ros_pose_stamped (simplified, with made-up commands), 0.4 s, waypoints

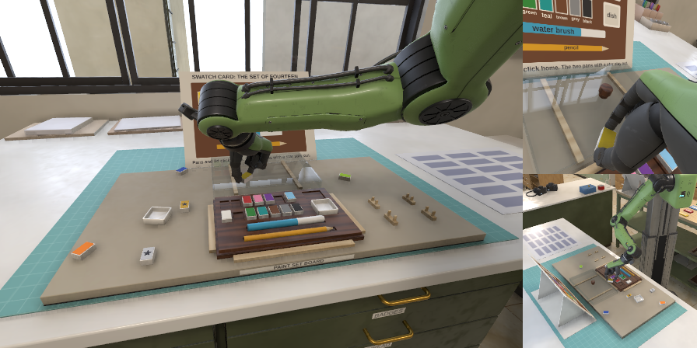R 334 -546 81, 18 -21 -96, -46 -88 11, 14, tips 15 27 124, 16 67 126, 6 45 63, -10 43 56. Camera 210 -35 337, 15 -89 -44, -98 -17 1
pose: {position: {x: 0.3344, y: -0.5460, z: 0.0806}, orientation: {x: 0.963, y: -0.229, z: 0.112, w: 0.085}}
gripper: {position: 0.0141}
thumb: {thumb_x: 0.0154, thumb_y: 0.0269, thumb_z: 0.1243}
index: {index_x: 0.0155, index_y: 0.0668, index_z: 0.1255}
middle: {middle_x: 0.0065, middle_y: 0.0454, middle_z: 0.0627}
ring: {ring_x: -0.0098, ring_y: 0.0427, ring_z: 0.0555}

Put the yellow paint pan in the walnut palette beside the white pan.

pose: {position: {x: 0.4070, y: -0.4936, z: 0.0805}, orientation: {x: 0.977, y: -0.160, z: 0.118, w: 0.077}}
gripper: {position: 0.0000}
thumb: {thumb_x: 0.0163, thumb_y: 0.0402, thumb_z: 0.1214}
index: {index_x: 0.0171, index_y: 0.0538, index_z: 0.1223}
middle: {middle_x: 0.0065, middle_y: 0.0454, middle_z: 0.0626}
ring: {ring_x: -0.0098, ring_y: 0.0428, ring_z: 0.0555}
